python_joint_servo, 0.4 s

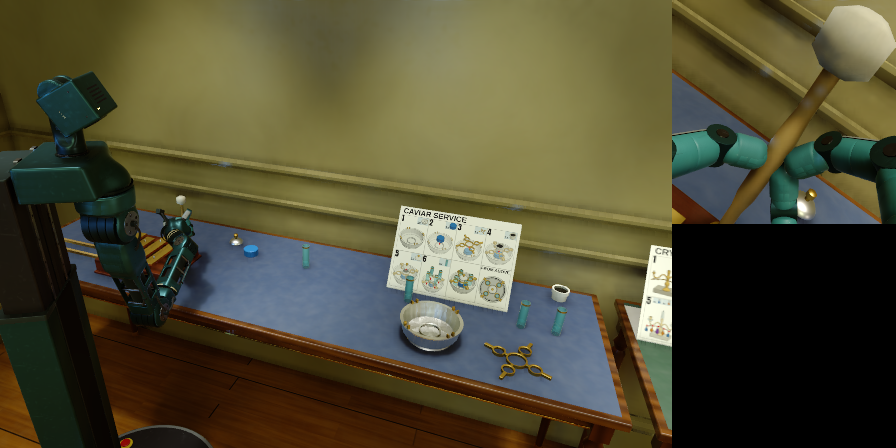R joints -70 10 104 68 -52 32, 178 567 183, 22 97 -2, 97 -22 2, 8, tips 0 -21 136, 8 5 134, -6 3 136. Torso joints 594. Base. Camera 408 -1104 956, 18 88 -44, 98 -19 3
arm.servo_j([-1.230, 0.170, 1.809, 1.179, -0.906, 0.560])
arm.gripper.move(0.008)
arm.move_thumb(0.000, -0.021, 0.136)
arm.move_index(0.008, 0.005, 0.134)
arm.move_middle(-0.006, 0.003, 0.136)
torso.move(0.594)
base.move(0.000, 0.000, 0.000)

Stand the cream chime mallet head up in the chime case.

arm.servo_j([-1.230, 0.160, 1.780, 1.208, -0.892, 0.513])
arm.gripper.move(0.000)
arm.move_thumb(0.000, -0.010, 0.131)
arm.move_index(0.005, 0.000, 0.130)
arm.move_middle(0.002, -0.008, 0.125)
